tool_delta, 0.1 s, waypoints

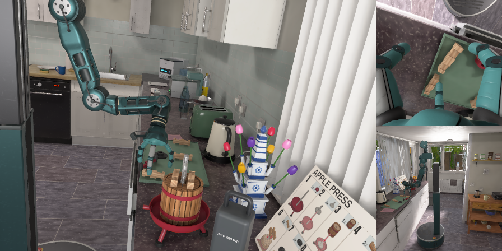R -76 528 1091, -1 100 -7, 10 7 99, 123, tips 0 -70 152, 61 35 153, -60 35 153. Base. Camera 1452, 4 30 95, 99 -12 0

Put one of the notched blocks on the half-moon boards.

R500501520500500501501t500501500i500500500m500500500 B500500499
